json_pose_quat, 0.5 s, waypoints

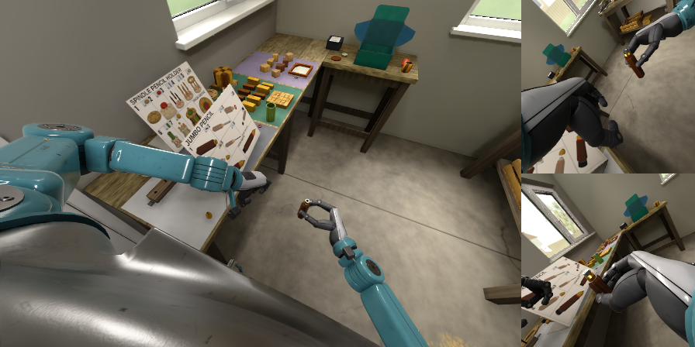R 408 17 121, 10 98 -17, 100 -10 0, 17, tips 15 29 124, 23 61 125, 6 61 125. L 359 172 154, 0 0 -100, -90 43 0, 20, tips 17 -22 107, 17 -71 108, 6 -43 74. Base. Head 25 53. Camera 101 33 668, 55 25 -80, 42 -91 0
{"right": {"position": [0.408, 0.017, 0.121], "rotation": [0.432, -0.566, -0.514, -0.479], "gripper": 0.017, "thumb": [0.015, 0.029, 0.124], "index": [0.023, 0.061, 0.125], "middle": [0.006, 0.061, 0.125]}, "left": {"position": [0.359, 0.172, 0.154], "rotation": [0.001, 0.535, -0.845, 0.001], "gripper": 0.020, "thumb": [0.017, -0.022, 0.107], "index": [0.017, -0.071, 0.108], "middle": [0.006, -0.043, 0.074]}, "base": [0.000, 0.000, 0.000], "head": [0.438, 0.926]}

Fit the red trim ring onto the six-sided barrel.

{"right": {"position": [0.410, 0.016, 0.121], "gripper": 0.003, "thumb": [0.018, 0.051, 0.117], "index": [0.022, 0.049, 0.121], "middle": [0.006, 0.052, 0.121]}, "left": {"position": [0.360, 0.171, 0.154], "rotation": [0.002, 0.535, -0.845, 0.000], "thumb": [0.017, -0.021, 0.107], "index": [0.017, -0.072, 0.108], "middle": [0.006, -0.044, 0.074]}, "base": [0.079, -0.037, 0.075], "head": [0.436, 0.925]}
